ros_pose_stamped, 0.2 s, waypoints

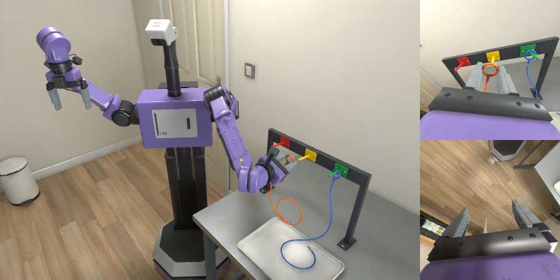R 383 -304 553, 0 0 -100, 0 100 0, 94. L 459 439 348, -66 74 -13, 72 58 -39, 35. Base. Camera 1287 186 928, -86 -2 -51, 0 100 -4
right_pose: {position: {x: 0.3833, y: -0.3044, z: 0.5528}, orientation: {x: 0.000, y: -1.000, z: 0.000, w: 0.000}}
right_gripper: {position: 0.0940}
left_pose: {position: {x: 0.4592, y: 0.4386, z: 0.3482}, orientation: {x: -0.438, y: -0.611, z: -0.142, w: 0.644}}
left_gripper: {position: 0.0348}
base: {forward: 0.0000, left: 0.0000, turn_left: 0.000}

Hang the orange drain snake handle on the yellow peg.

right_pose: {position: {x: 0.3828, y: -0.3048, z: 0.5529}, orientation: {x: 0.000, y: -1.000, z: 0.000, w: 0.000}}
left_pose: {position: {x: 0.4477, y: 0.4549, z: 0.3281}, orientation: {x: -0.439, y: -0.611, z: -0.147, w: 0.642}}
left_gripper: {position: 0.0218}
base: {forward: 0.0001, left: 0.0000, turn_left: 0.000}
